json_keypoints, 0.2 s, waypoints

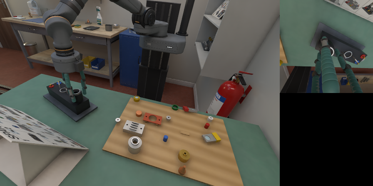R 598 -270 105, 0 0 -100, 77 -64 0, 61. Base. Camera 1008 124 507, -78 -16 -60, -26 96 8
{"arm": {"points": [598.1, -269.6, 225.1, 567.5, -244.1, 105.0, 629.4, -295.6, 105.3]}, "base": [0.0, 0.0, 0.000]}

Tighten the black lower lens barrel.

{"arm": {"points": [598.5, -270.4, 224.9, 559.3, -260.4, 105.0, 637.6, -279.7, 104.9]}, "base": [0.0, -0.2, 0.000]}
